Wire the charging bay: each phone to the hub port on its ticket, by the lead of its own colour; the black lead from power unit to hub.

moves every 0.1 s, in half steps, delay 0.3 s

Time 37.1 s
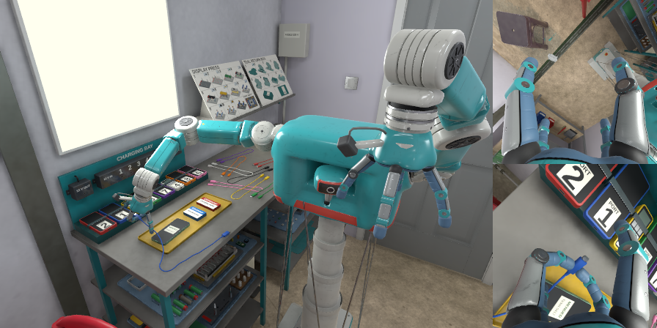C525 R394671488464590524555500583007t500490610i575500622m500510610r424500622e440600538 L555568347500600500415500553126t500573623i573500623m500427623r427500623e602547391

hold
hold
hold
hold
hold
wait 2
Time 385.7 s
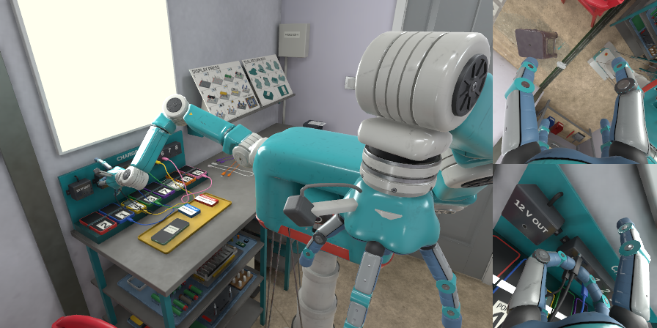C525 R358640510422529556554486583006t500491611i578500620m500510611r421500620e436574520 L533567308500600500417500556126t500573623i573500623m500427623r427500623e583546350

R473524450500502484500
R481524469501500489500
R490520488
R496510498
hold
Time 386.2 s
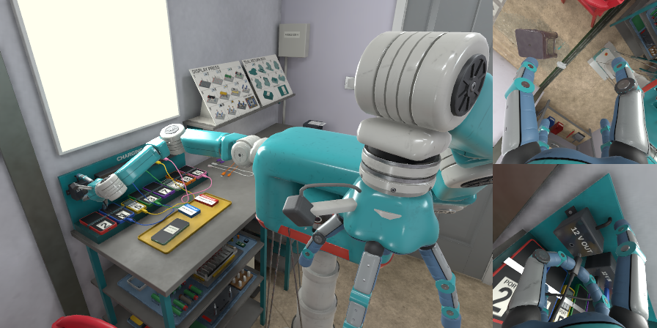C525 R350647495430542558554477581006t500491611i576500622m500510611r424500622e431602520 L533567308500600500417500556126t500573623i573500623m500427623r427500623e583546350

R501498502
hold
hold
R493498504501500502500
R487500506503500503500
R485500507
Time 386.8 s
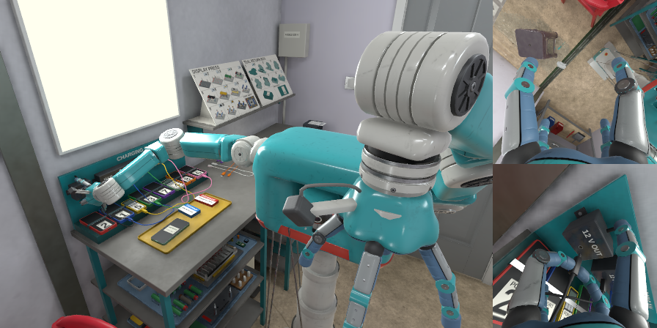C525 R349649494431542558553476581006t500491611i576500622m500510611r424500622e430606517 L533567308500600500417500556126t500573623i573500623m500427623r427500623e583546350

R488498508
R492496507
R494496505e499492498
Re497490497 Le503498497
hold
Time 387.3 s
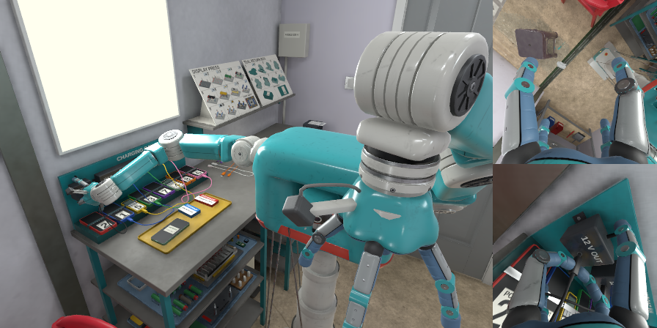C525 R346649496430541559553475581006t500491611i576500622m500510611r424500622e429607516 L533567308500600500417500556126t500573623i573500623m500427623r427500623e583546350

R497496505
hold
Rt500515487m500476478r499500499
Rt500522477i501500499m500469462
Rt500523475m500468458
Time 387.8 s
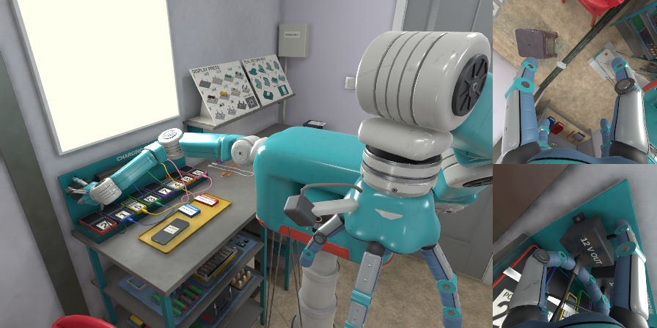C525 R346649496430541558553475581006t500491611i576500622m500510611r424500622e429606516 L533567308500600500417500556126t500573623i573500623m500427623r427500623e583546350

Rt500523474i500500499m500468457
Rr501500500
Ri499500500
hold
R495496507
R491496508
R488496510
R486496512
R485496513
R482496516
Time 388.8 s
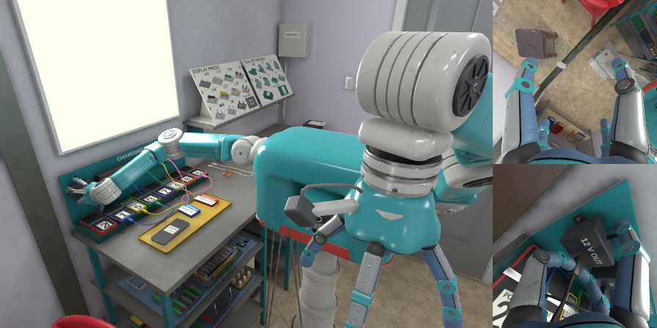C525 R345649496430541558553475581006t500492610i575500621m500511611r425500621e429606516 L534567308500600500417500556126t500573623i573500623m500427623r427500623e583546350

R480496517
R482498516
hold
hold
hold
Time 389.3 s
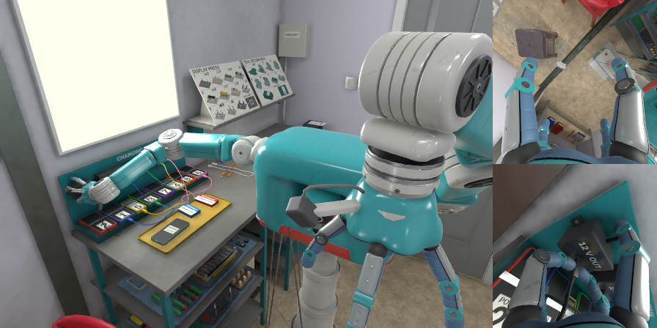C525 R343649497430541558553475581006t500492610i575500621m500511611r425500621e429606516 L534568308500600500417500556126t500573623i573500623m500427623r427500623e583546350

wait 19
R498498507
hold
hold
hold
hold
hold
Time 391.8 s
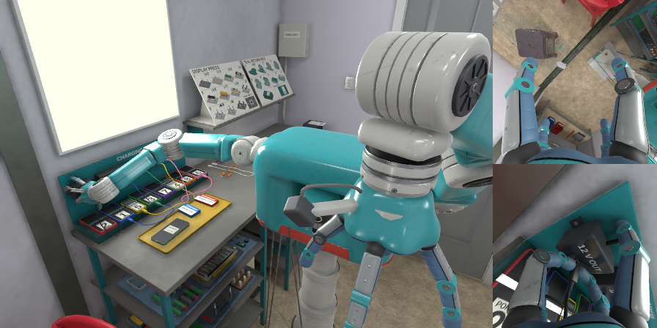C525 R343649498430541558553475581006t500492610i575500621m500511611r425500621e429606516 L533568308500600500417500556126t500573623i573500623m500427623r427500623e583546350

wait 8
R500498503500500500500
hold
hold
hold
R501498502
hold
hold
hold
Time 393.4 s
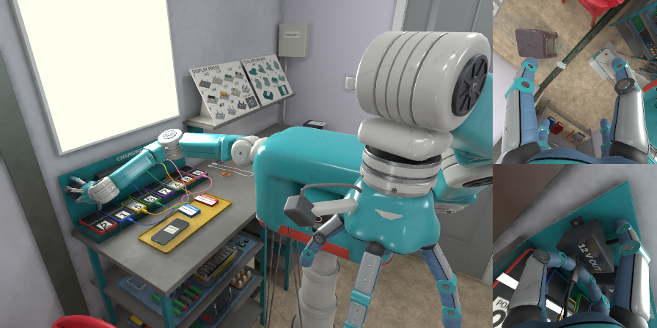C525 R343649497430541558553475581006t500492610i575500621m500511611r425500621e429606516 L533567308500600500417500556126t500573623i573500623m500427623r427500623e583546350

Rt500523475r499500500
Rt500517483i506500498m500473471r493500497
Rt500504495i512500494m500489491r488500494
Rt500494500i515500492m500503499r485500491
Rt500493501i511500493m500505500
R498498501t500493502i510500492m500506501r491500493
Rt500497501i505500496m500505501r493500495
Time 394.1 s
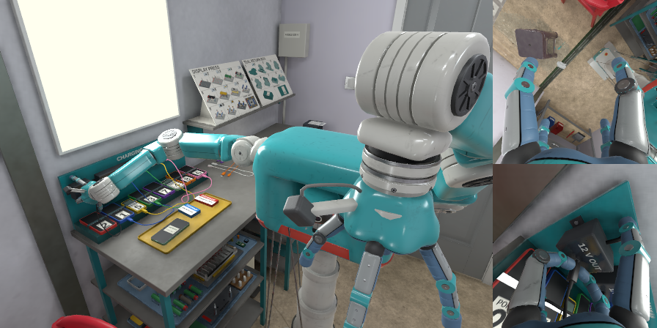C525 R343649497430541558553475581006t500491610i583500618m500510611r417500618e429606516 L533567308500600500417500556126t500573623i573500623m500427623r427500623e583546350

Ri504500497m500501500
Rt500501500
Ri503500497
hold
hold
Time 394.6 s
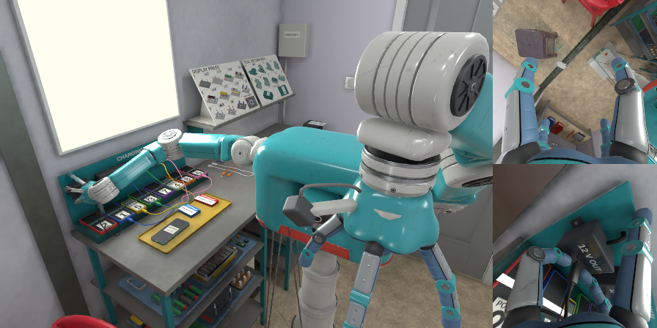C525 R343649498430541558553475581018t500484611i594500611m500516611r404500609e429606516 L533567308500600500417500556126t500573623i573500623m500427623r427500623e583546350

hold
hold
R504498502
R506498500
R509496498
R516496494
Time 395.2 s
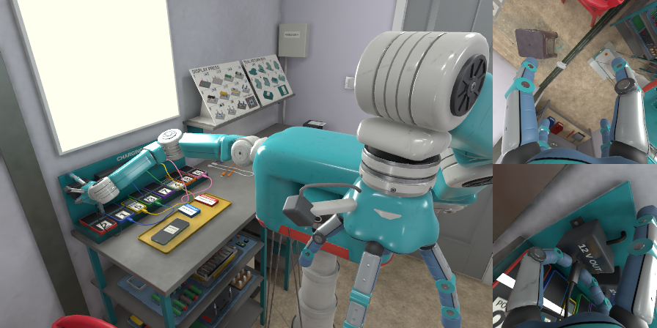C525 R343649497430541558553475581017t500485611i596500608m500515611r404500608e429606516 L533567308500600500417500556126t500573623i573500623m500427623r427500623e583546350

R519498492
R518498493
R515498493
R510498494
R506498498
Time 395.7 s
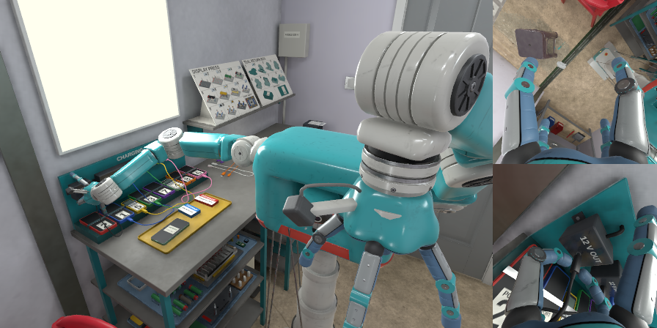C525 R346649496430541558553475581017t500485611i596500608m500515611r404500608e429605516 L533567308500600500417500556126t500573623i573500623m500427623r427500623e583546350

hold
hold
Rt500504500m500496500
Rt500505500m500495500
Rt500505500m500495500
Rt500505500m500495500
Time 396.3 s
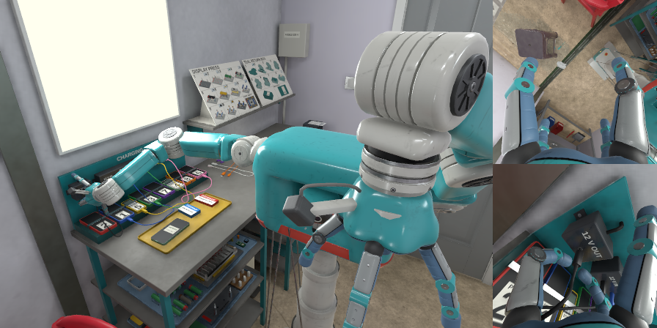C525 R348649495430541558553475581017t500485611i596500608m500515611r404500608e429605517 L533567308500600500417500556126t500573623i573500623m500427623r427500623e583546350

Rt500505500m500495500
Rt500501499m500499499
Rt500505496i498500502m500492495r501500501
Rt500505496i497500503r502500502
Ri496500503m500491495
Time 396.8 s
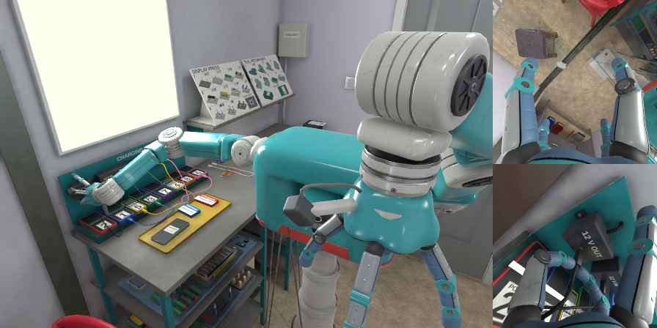C525 R348649495430541558553475581006t500491613i596500608m500511612r404500608e429605517 L533567308500600500417500556126t500573623i573500623m500427623r427500623e583546350

Rt500506496m500491494r502500502
Rt500507495i498500502m500490493r502500502
Ri497500502m500489493r502500502
Rt500508495i496500503m500488492
Rt500508494i497500502m500487491r502500501
Rt500509493i498500501
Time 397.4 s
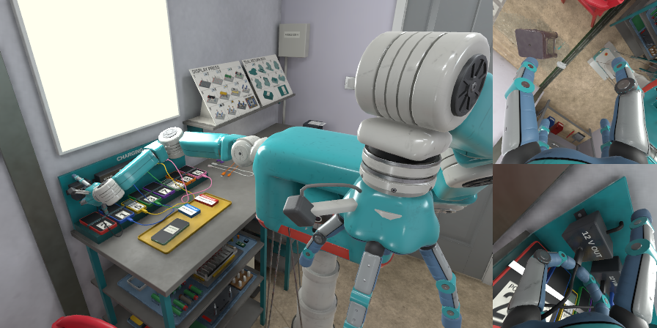C525 R348649495430541558553475581006t500491612i592500612m500510612r406500611e429605517 L533567308500600500417500556126t500573623i573500623m500427623r427500623e583546350

Rm500486490
Rt500510493m500485489r503500502
Rt500510492m500484488
R497498505
R492498507t500511491i499500501m500482486r502500502
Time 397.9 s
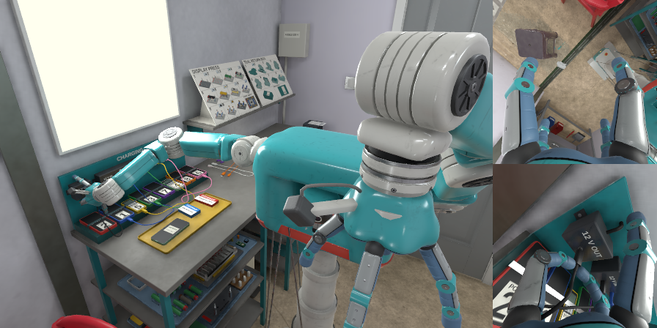C525 R348649495430541558553475581006t500491612i588500615m500510612r409500613e429605517 L533567308500600500417500556126t500573623i573500623m500427623r427500623e583546350

R488498510
R485498513t500512490m500481485r502500501
R482498516
R479500518t500513489i499500501m500480484
R477500522t500514489m500479484r501500501
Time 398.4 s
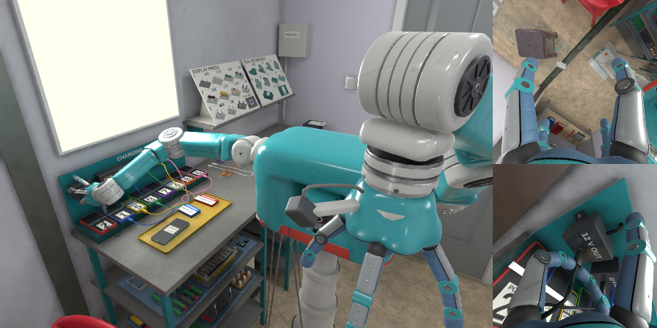C525 R348649495430541558553475581006t500492612i587500615m500511612r412500615e429605517 L534568308500600500417500556126t500573623i573500623m500427623r427500623e583546350

R477500522
R477500522i498500501m500477484r502500501
R479500521t500515489m500477483r502500501
Rt500515488i498500501m500476482
Rt500516488m500476480
